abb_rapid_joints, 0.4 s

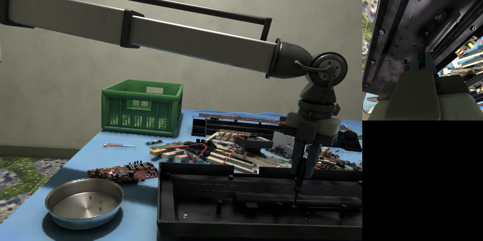R joints 18 83 290 288 0 -83 116, 1067 -333 109, -1 -1 -100, -72 69 0, 18. Camera 746 -846 342, 9 96 -26, 99 -7 8
MoveAbsJ [18.1,83.2,290.5,288.5,-0.4,-83.4,116.0], vmax, fine, tool0;
g_MoveTo 17.9;

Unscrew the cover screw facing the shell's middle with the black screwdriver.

MoveAbsJ [18.1,82.9,288.5,286.6,-0.4,-82.7,64.0], vmax, fine, tool0;
g_MoveTo 9.7;
